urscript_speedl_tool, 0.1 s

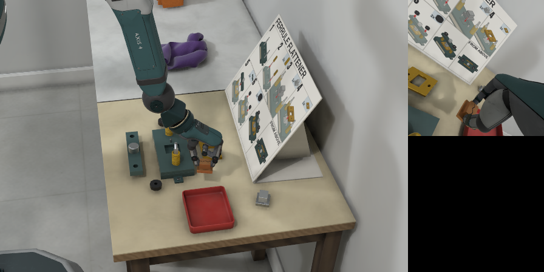R 24 1045 1165, 0 100 0, 100 0 -5, 13, tips 16 26 124, 15 63 126, 7 45 62. Base. Camera 1129, 1 64 77, 100 -2 0

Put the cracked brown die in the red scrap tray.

speedl(in_tool([-0.188, 0.028, 0.009, -0.01, -0.01, 0.37]), a=5)
rq_move(255)
set_thumb([0.000, 0.000, 0.000])
set_index([0.000, 0.000, 0.000])
set_middle([0.000, 0.000, 0.000])
set_base([0.000, 0.000, 0.00])
